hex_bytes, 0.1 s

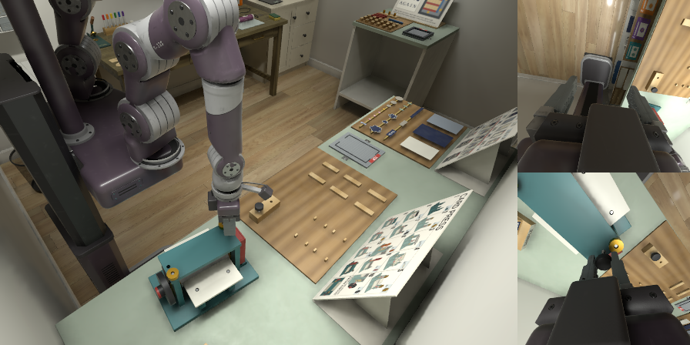R -43 648 484, 2 100 0, -11 0 99, 28. L -77 531 947, 0 100 0, 70 0 -71, 94. Base. Camera 1679, 3 69 72, 100 -5 0

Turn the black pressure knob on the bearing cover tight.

8018018008107ECA81FFB800800800800800800000800800800
